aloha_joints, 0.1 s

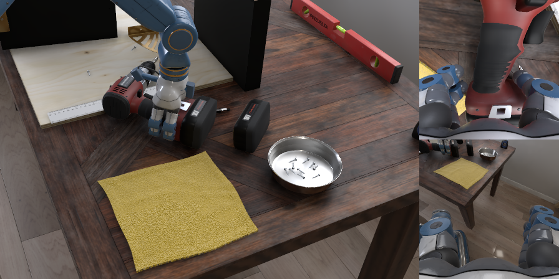R joints 2 21 -4 139 91 40 -77, 393 -34 947, 34 81 -49, 94 -33 10, 115, tips 0 -72 116, 15 70 117, -15 70 117. L joints 64 32 14 92 -32 47 -118, 298 584 808, -7 0 -100, -8 100 1, 72, tips 0 48 116, 16 -46 117, -16 -47 117. Torso joints 107. Camera 642 -267 1546, -21 72 -66, 95 32 4
[1.121, 0.564, 0.253, 1.601, -0.557, 0.825, -2.053, 0.63, 0.000, 0.048, 0.116, 0.016, -0.046, 0.117, -0.016, -0.047, 0.117, 0.040, 0.358, -0.064, 2.430, 1.585, 0.691, -1.344, 1.00, 0.000, -0.072, 0.116, 0.015, 0.070, 0.117, -0.015, 0.070, 0.117, 0.107]

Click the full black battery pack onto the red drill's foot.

[1.122, 0.543, 0.259, 1.602, -0.547, 0.843, -2.061, 0.79, 0.000, 0.060, 0.116, 0.016, -0.058, 0.117, -0.016, -0.058, 0.117, 0.040, 0.358, -0.064, 2.430, 1.584, 0.692, -1.344, 1.00, 0.000, -0.072, 0.116, 0.015, 0.070, 0.117, -0.015, 0.070, 0.117, 0.107]
